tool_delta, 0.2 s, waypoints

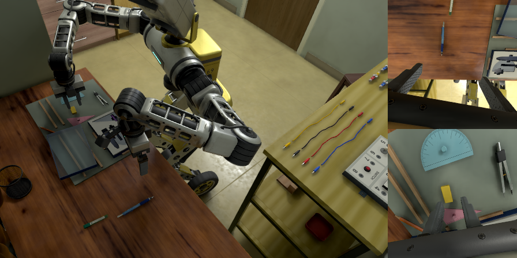R -410 858 798, 0 100 0, 85 0 52, 33. L -104 683 451, 0 100 0, -47 0 88, 110. Base. Camera 1586, 7 77 63, 100 -9 0

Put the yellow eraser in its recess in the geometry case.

R508491508500500501500 L500500499 B500500500
